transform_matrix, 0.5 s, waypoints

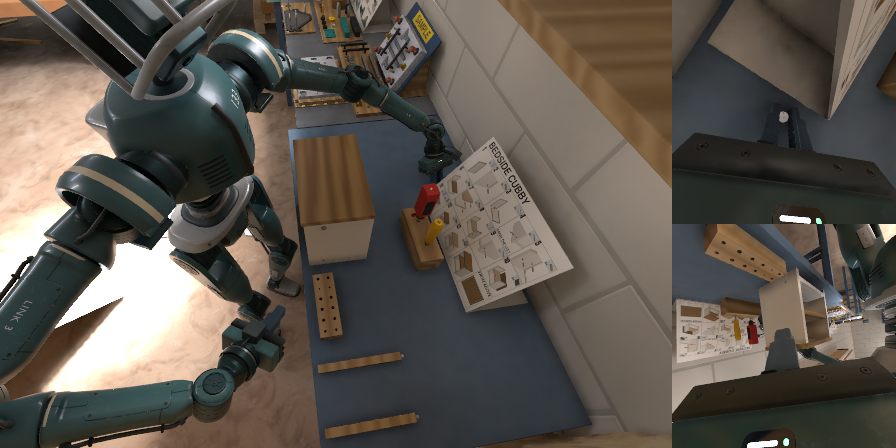R 323 -230 1037, 5 86 -51, -100 2 -6, 0. L 590 430 836, 37 -30 -88, -64 -77 -1, 13. Base. Camera 505 -369 1712, -19 50 -85, 93 37 1
right matrix: 0.044 -0.998 0.050 0.323 -0.509 0.021 0.861 -0.230 -0.860 -0.064 -0.507 1.037; gripper: 0.000
left matrix: 0.676 -0.637 0.372 0.590 -0.562 -0.771 -0.300 0.430 0.477 -0.006 -0.879 0.836; gripper: 0.013
base: 0.000 0.000 0.000

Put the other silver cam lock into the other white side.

right matrix: 0.044 -0.998 0.050 0.323 -0.509 0.021 0.860 -0.230 -0.860 -0.063 -0.507 1.037
left matrix: 0.676 -0.636 0.372 0.589 -0.562 -0.771 -0.299 0.431 0.477 -0.007 -0.879 0.841; gripper: 0.000
